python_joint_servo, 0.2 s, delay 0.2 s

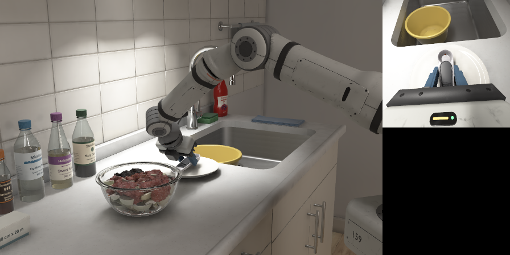R joints 53 62 68 -56 57 -63, 355 -656 34, -50 -50 -71, -71 71 0, 36. Torso joints 532. Camera 698 665 475, -25 -94 -24, -96 26 -1
arm.servo_j([0.930, 1.089, 1.186, -0.974, 1.002, -1.101])
arm.gripper.move(0.036)
torso.move(0.532)

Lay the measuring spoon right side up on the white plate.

arm.servo_j([0.930, 1.104, 1.183, -0.980, 0.996, -1.089])
arm.gripper.move(0.027)
